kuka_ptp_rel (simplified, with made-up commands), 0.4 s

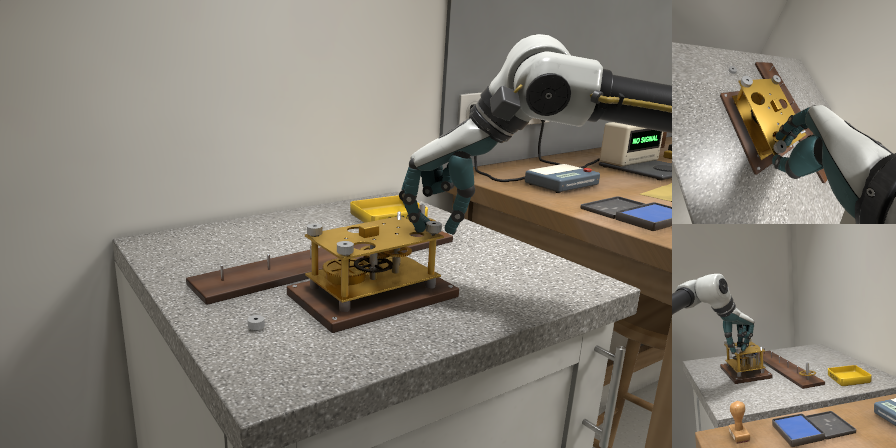R joints -5 53 114 43 -64 17, 436 -407 977, 0 0 -100, 100 8 0, 22, tips 14 28 125, 24 65 126, 6 64 125, -10 42 58, -22 41 52. Torso joints 440. Base. Camera 198 306 1227, 45 -83 -32, -88 -48 0

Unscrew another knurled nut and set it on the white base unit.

PTP_REL {A1 11.31, A2 -25.56, A3 -3.73, A4 -40.29, A5 -25.35, A6 25.28}
GRIP(22.1)
SET_middle({middle_x 1.0, middle_y 0.3, middle_z 0.2})
SET_ring({ring_x 0.1, ring_y -1.9, ring_z 4.6})
SET_little({little_x 0.9, little_y -1.1, little_z 3.4})
